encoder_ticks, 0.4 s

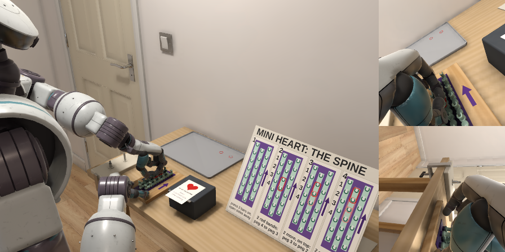R joints 25 14 -50 127 13 -53 -62, 463 191 29, 76 21 -62, -21 98 7, 43, tips 13 15 151, 21 103 153, 8 55 93. L joints 79 65 -87 134 19 -74 91, 551 217 41, 5 -4 -100, -99 -16 -4, 0, tips 23 -51 132, 29 -64 135, 9 -56 79. Torso joints 475. Camera 20 -893 832, 48 76 -44, 83 -55 -5
2338,2212,1474,3491,2196,1441,1337,43,13,15,151,21,103,153,8,55,93,2945,2786,1062,3574,2270,1201,3083,0,23,-51,132,29,-64,135,9,-56,79,475

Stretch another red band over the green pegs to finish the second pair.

2340,2210,1473,3477,2196,1431,1338,41,25,16,153,27,99,154,9,55,93,2945,2780,1064,3573,2271,1197,3081,0,27,-67,123,31,-48,124,9,-56,79,474
